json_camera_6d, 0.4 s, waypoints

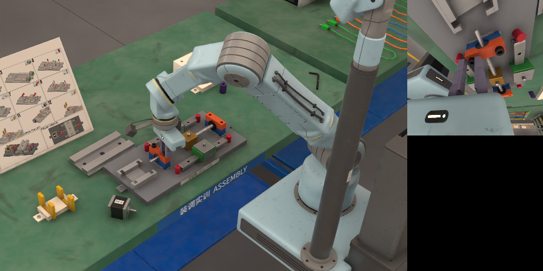R -107 37 1747, -5 78 63, -53 -55 64, 16. Base. Camera 1217, 4 -77 -63
{"arm": {"position": [-0.107, 0.037, 1.747], "rotation": [-0.847, 0.304, -0.436, -0.530, -0.552, 0.644], "gripper": 0.016}, "base": [0.000, 0.000, 0.000]}

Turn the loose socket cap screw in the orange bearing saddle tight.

{"arm": {"position": [-0.110, 0.038, 1.747], "rotation": [-0.593, 0.486, -0.642, -0.804, -0.402, 0.439], "gripper": 0.025}, "base": [0.000, 0.000, 0.000]}
